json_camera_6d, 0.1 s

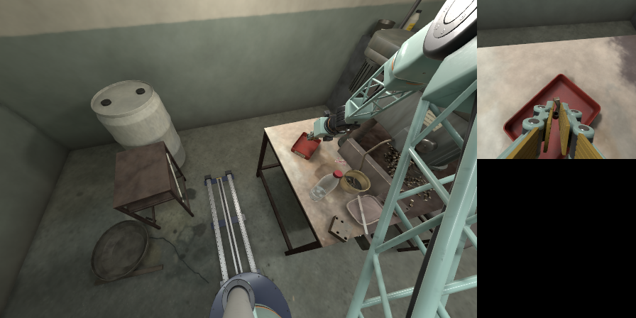R 446 -132 975, 2 9 100, 100 3 -2, 10. Base. Camera 841, 0 -56 -83
{"arm": {"position": [0.446, -0.132, 0.975], "rotation": [0.029, -0.995, 0.093, 0.999, 0.027, -0.023], "gripper": 0.010}, "base": [0.000, 0.000, 0.000]}

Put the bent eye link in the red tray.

{"arm": {"position": [0.446, -0.126, 0.984], "rotation": [0.029, -0.995, 0.092, 0.999, 0.027, -0.022], "gripper": 0.000}, "base": [0.000, 0.000, 0.000]}
